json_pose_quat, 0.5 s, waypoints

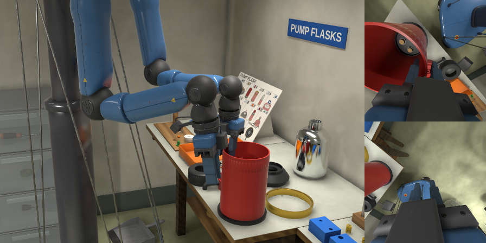R 411 -304 264, 17 -3 -98, -15 -99 0, 24. L 420 19 193, -1 -1 -100, -91 42 0, 30. Base. Camera 499 -1236 735, -17 93 -33, 98 19 2
{"right": {"position": [0.411, -0.304, 0.264], "rotation": [0.007, 0.993, -0.073, 0.087], "gripper": 0.024}, "left": {"position": [0.420, 0.019, 0.193], "rotation": [0.005, 0.539, -0.842, 0.001], "gripper": 0.030}, "base": [0.000, 0.000, 0.000]}

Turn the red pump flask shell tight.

{"right": {"position": [0.411, -0.303, 0.265]}, "left": {"position": [0.419, 0.024, 0.233], "rotation": [0.003, 0.542, -0.840, -0.001]}}
